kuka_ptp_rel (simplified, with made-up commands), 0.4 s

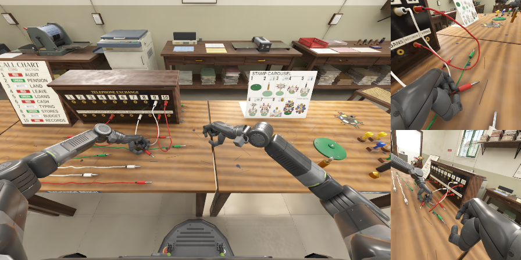R joints 35 42 -41 114 65 -46 15, 448 -51 154, 2 53 -85, 76 54 35, 7, tips 18 31 106, 18 63 108, 7 44 74, -10 40 66, -21 39 59. L joints 58 52 -79 63 130 -55 -45, 484 282 2, -33 -38 -87, -76 65 0, 4, tips 18 -33 106, 18 -61 108, 6 -44 74, -10 -40 66, -21 -39 60. Torso joints 320. Base. Head 0 46. Camera 83 1 611, 68 0 -73, 0 -100 0

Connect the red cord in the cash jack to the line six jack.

R: PTP_REL {A1 0.05, A2 -0.06, A3 -0.02, A4 -0.04, A5 -0.03, A6 -0.05, A7 0.02}
R: GRIP(7.3)
L: PTP_REL {A1 -1.11, A2 -0.45, A3 0.51, A4 -1.19, A5 0.27, A6 -0.07, A7 -1.34}
L: GRIP(3.1)
L: SET_thumb({thumb_x 0.0, thumb_y -1.6, thumb_z -0.1})
L: SET_index({index_x 0.2, index_y 1.4, index_z -0.1})
